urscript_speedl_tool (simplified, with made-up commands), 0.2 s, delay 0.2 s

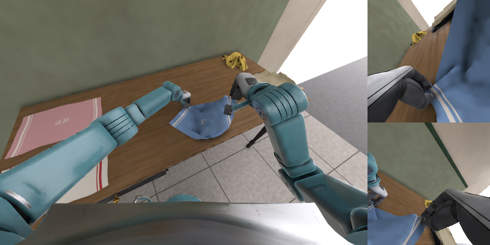R 188 317 352, 3 91 42, 6 -42 91, 0, tips 15 38 124, 22 49 125, 4 46 124. L 10 554 507, 0 100 1, -50 1 -87, 0, tips 17 -45 120, 22 -57 125, 4 -53 123. Base. Head 0 55. Camera 1369, 0 82 57, 100 0 0

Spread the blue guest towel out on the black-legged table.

right: speedl(in_tool([0.000, 0.000, 0.000, 0.00, 0.00, 0.00]), a=5)
right: rq_move(255)
right: set_thumb([0.000, 0.000, 0.000])
right: set_index([0.000, 0.000, 0.000])
right: set_middle([0.000, 0.000, 0.000])
left: speedl(in_tool([0.000, 0.000, 0.000, 0.00, 0.00, 0.00]), a=5)
left: rq_move(255)
left: set_thumb([0.002, -0.005, -0.003])
left: set_index([0.000, 0.000, 0.000])
left: set_middle([0.000, 0.000, 0.000])
set_base([0.000, 0.000, 0.00])
set_head([0.00, 0.00])
